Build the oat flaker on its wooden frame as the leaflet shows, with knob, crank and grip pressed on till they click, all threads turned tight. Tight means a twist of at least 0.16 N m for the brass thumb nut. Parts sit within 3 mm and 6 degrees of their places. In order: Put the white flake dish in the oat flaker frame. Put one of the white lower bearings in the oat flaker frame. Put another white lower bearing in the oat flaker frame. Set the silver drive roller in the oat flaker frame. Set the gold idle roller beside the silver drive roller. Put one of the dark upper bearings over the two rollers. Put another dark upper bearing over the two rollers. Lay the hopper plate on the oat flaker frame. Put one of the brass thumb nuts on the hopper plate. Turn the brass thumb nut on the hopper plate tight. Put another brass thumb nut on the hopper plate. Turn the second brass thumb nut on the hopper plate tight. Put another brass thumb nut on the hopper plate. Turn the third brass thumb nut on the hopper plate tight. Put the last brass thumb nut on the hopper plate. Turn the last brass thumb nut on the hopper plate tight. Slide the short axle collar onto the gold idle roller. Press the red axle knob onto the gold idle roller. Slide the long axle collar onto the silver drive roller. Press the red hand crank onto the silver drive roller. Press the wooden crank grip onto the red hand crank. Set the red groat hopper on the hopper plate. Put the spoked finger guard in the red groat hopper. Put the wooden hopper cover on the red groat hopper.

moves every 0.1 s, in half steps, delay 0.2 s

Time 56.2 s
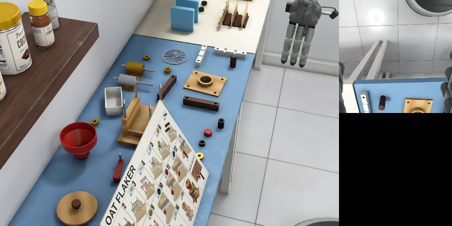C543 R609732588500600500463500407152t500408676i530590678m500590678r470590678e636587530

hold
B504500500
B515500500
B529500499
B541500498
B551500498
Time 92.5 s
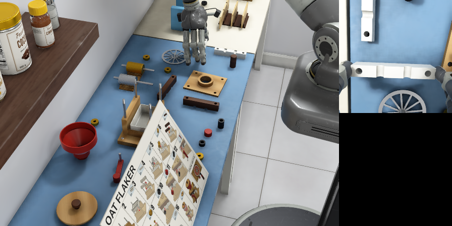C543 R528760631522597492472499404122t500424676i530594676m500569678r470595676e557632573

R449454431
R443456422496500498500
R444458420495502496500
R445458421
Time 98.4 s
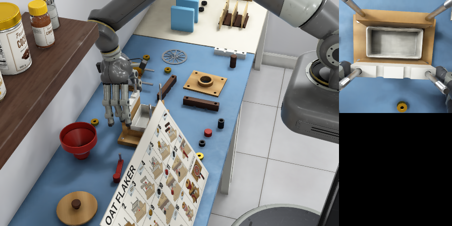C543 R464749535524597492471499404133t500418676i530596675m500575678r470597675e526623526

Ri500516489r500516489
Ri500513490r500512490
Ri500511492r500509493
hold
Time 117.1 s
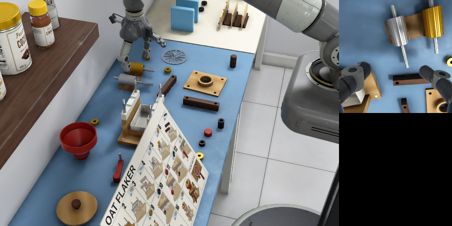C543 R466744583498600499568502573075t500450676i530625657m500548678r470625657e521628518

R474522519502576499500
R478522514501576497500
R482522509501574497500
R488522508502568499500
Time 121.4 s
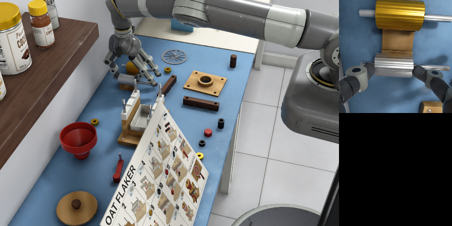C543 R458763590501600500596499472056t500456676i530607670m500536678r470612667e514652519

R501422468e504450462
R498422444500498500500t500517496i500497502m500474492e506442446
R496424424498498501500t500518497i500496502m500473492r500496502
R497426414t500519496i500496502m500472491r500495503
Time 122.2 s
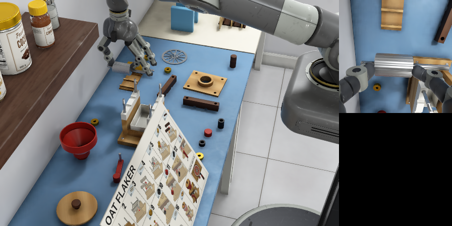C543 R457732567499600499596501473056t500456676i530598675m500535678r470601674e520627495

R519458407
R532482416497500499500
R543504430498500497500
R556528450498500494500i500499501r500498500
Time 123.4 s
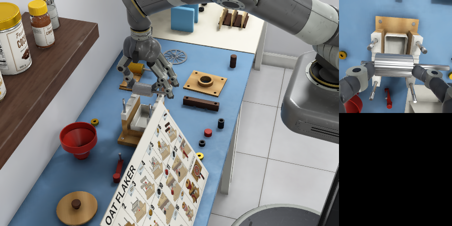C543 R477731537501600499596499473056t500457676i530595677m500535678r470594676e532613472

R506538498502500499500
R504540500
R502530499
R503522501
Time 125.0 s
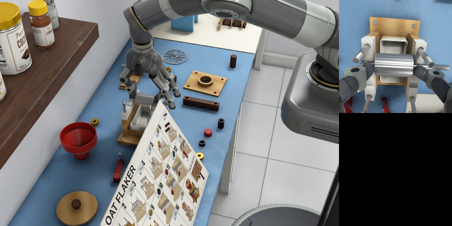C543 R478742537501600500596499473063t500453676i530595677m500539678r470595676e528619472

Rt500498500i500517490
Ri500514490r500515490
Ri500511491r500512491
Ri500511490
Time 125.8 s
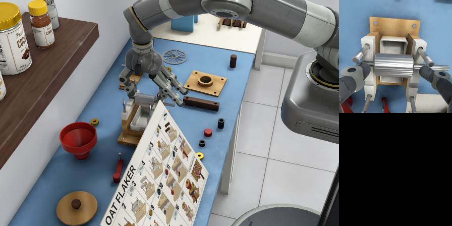C543 R478742537501600500596499473076t500449676i530620661m500548678r470624658e528619472

Ri500505496
R500496500i500505496
R500474500
R500452500i500504497
R499440503
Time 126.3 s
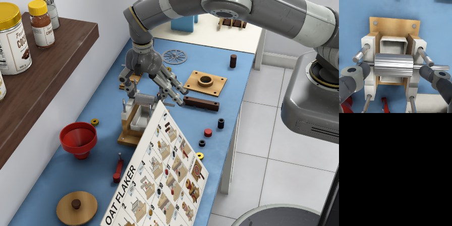C543 R478741537501600500596499473076t500449676i530622659m500548678r470624657e529618472

R499440510499500498500
R492456529
R485474550
R479496575500500496500
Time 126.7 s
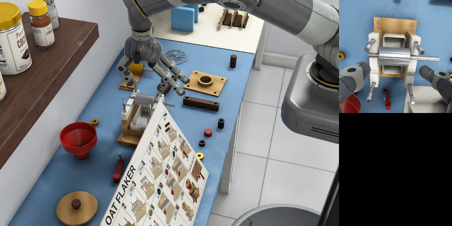C543 R477729538501600500596499473076t500449676i530624658m500548678r470624657e532612473

R476510592
R475524599499500498500
R480534598
R483538596
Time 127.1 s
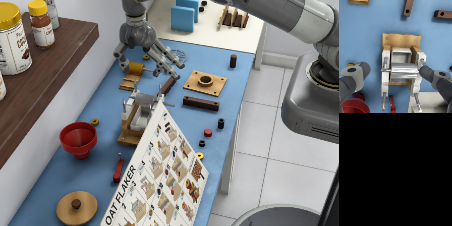C543 R473728555504600500596496473076t500449676i530624658m500548678r470624657e524619487

R484538593
R483540596
R483540596
R486540597
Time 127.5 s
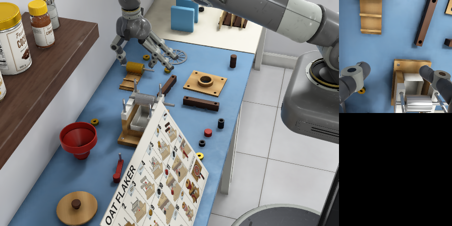C543 R469737577505600499596495473076t500449676i530624658m500548678r470624657e518631505

R488538596500500504500
R487540591502500506500
R489540583502500506500
R493536559
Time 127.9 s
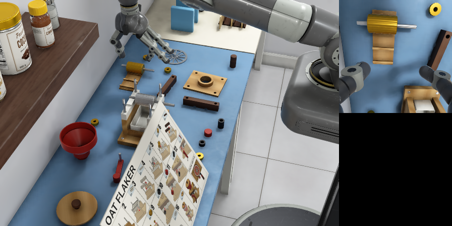C543 R466745598504600499596496473076t500449676i530624658m500548678r470624657e517645525

R495532534
R496520512502500503500
hold
hold
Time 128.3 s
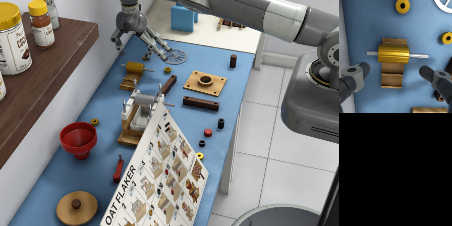C543 R465753609503600499596497473076t500449676i530624658m500548678r470624657e518653534

hold
R500516500
R500534500
R500538500
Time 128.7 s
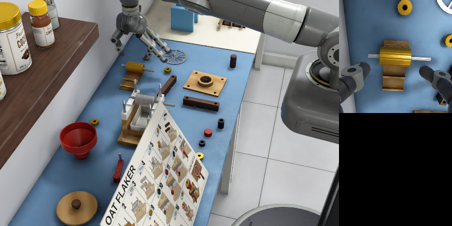C543 R464753609501600500596498473076t500449676i530624658m500548678r470624657e518653534

R497530499501500502500
R499524498
R500518500
R501510502
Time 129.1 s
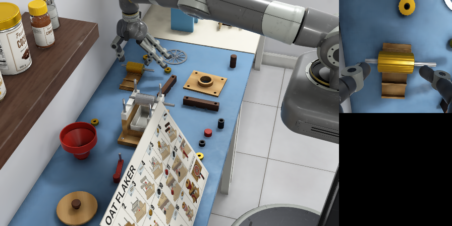C543 R464761609501600500596499473076t500449676i530624658m500548678r470624657e518657534

hold
hold
hold
Rt500505500m500495500
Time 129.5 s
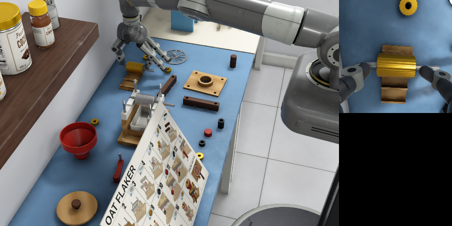C543 R464763609501600500596499473076t500449676i530624658m500548678r470624657e518658535

hold
R500500500t500505500m500495500
Rt500505500m500495500
Rt500505500m500495500
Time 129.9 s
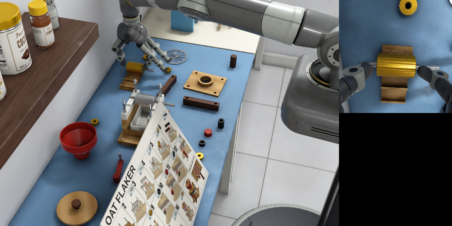C543 R464763609501600500596499473068t500453676i530624658m500544678r470624657e518658535

Rt500505500m500495500
Rt500505500m500501500
Rt500505500m500501500
Rt500503500m500494499
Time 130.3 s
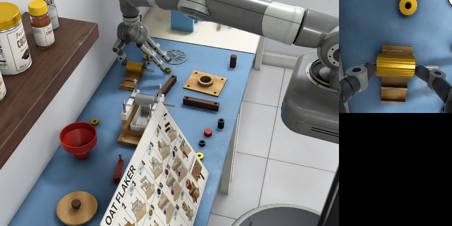C543 R464763609501600500596499473060t500457676i530624658m500541678r470624657e518658535

Rt500510498i500498502m500482496r500495505
Rt500516496i500494505m500471493r500493506
Rt500519495i500490508m500469491r500493506
Rt500520495i500491507m500469491r500492506
Ri500492506r500492506
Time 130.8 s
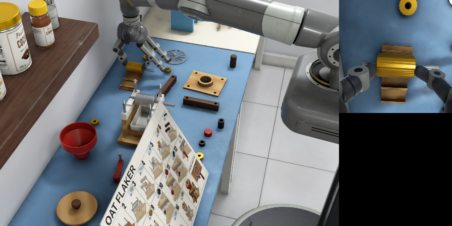C543 R464763609501600500596499473056t500460676i530620661m500539678r470619662e518658535

Ri500492505r500492506
Ri500492505r500492505
Ri500493504r500492505
Ri500493504r500493504
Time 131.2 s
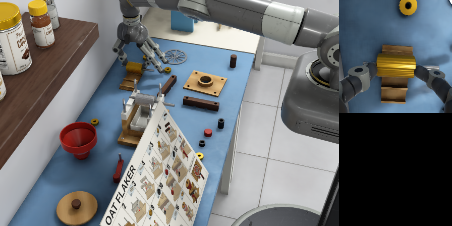C543 R464763609501600500596499473056t500460675i530608670m500539678r470609669e518658535

Ri500493504r500493504
hold
hold
R500476500i500498501r500497501
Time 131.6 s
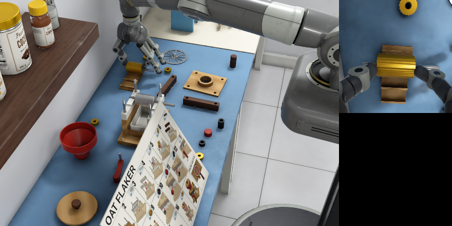C543 R464763609501600500596499473056t500460675i530600674m500539678r470601674e518658535

R501452497
R500436488r500497501e496462479
R501432476i500498500r500496501e494458468
R500434452499500498500
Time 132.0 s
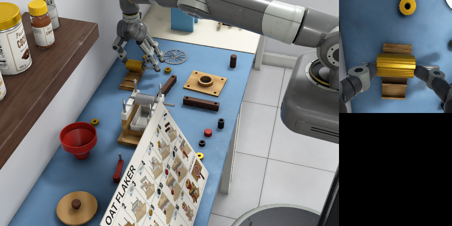C543 R464755608501600500596499473056t500460675i530598675m500539678r470597675e518653532

R504440429500500496500i500498501
R504444414
R504446410
R507446410498500497500
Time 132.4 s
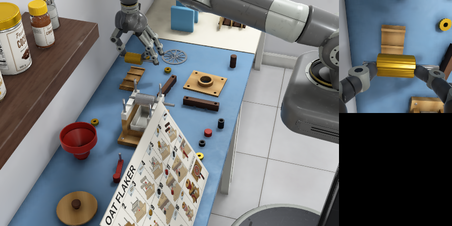C543 R465744596502600500596498473056t500460675i530596676m500539678r470594676e517640518

R508444412
R509446414499502498500
R509446411
R509448411
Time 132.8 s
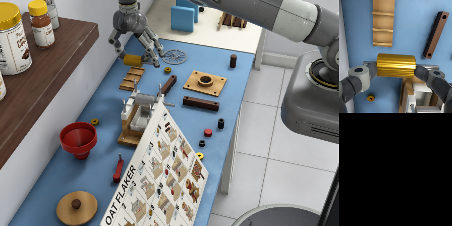C543 R466732577502600500596498473056t500460675i530596676m500539678r470594676e520627501

R508452409498500501500
R511460410
R513472409498500501500
R514494410
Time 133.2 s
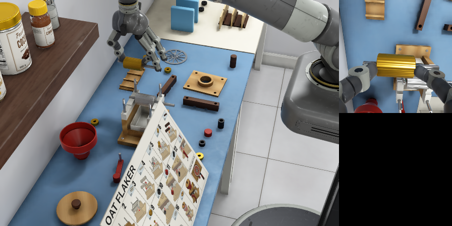C543 R468721555500600499596499472056t500460675i530596676m500539678r470594676e527615485

R516518414
R518538420
R517546430501502497500e508514445
R513538446
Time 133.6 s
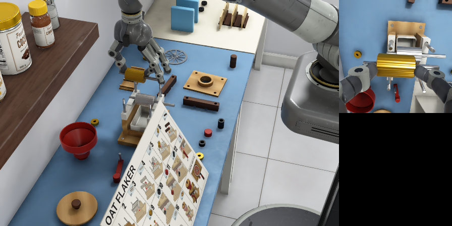C543 R471723538500600499596500472056t500460675i530596676m500539678r470594676e533612472

R511526465
R506514484
hold
hold
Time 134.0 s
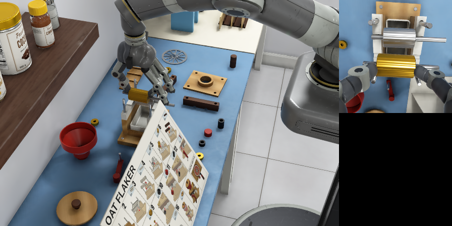C543 R474731527501600500596499471056t500460675i530596676m500539678r470594676e533615465

hold
R503516501500498500500
R501536502500496500500
R501540502500496500500
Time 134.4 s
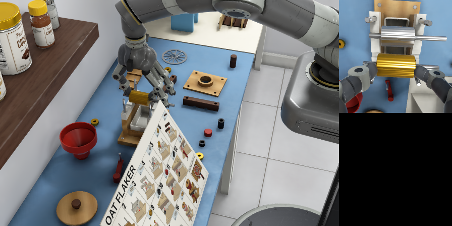C543 R474732527501600499596499471056t500460675i530596676m500539678r470594676e533615466

R501532502
R504524500
R504516500
R502508499
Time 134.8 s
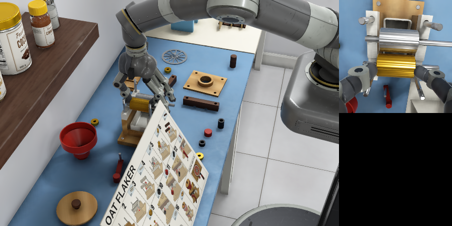C543 R474741527501600499596499474056t500460675i530596676m500539678r470594676e530619466

hold
hold
Rt500515497m500476495
Rt500505499m500492499
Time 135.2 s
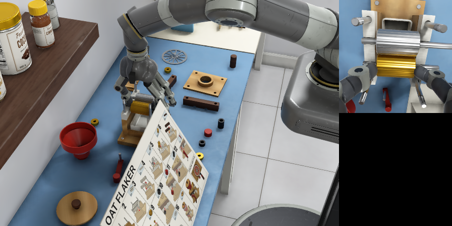C543 R474742527501600499596499474060t500458676i530596676m500541678r470594676e530620466

Rt500499500m500501500
Rt500498500m500502500
Rt500497500m500503500
Rt500496500m500503500
Rt500491500i500514492m500507500r500514493
Rt500493500i500517490r500517491
Ri500516490r500521488
R500498500t500497500i500516489r500515490
